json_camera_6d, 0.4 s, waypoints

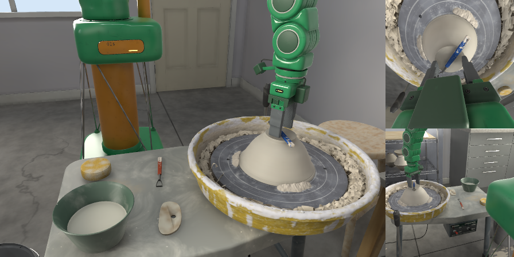R 224 -4 699, -1 89 45, -65 33 -68, 58. Camera 966, 1 -90 -44
{"arm": {"position": [0.224, -0.004, 0.699], "rotation": [0.757, 0.299, -0.581, -0.653, 0.333, -0.680], "gripper": 0.058}}

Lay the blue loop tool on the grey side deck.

{"arm": {"position": [0.224, 0.000, 0.701], "rotation": [0.757, 0.298, -0.581, -0.653, 0.333, -0.680], "gripper": 0.018}}
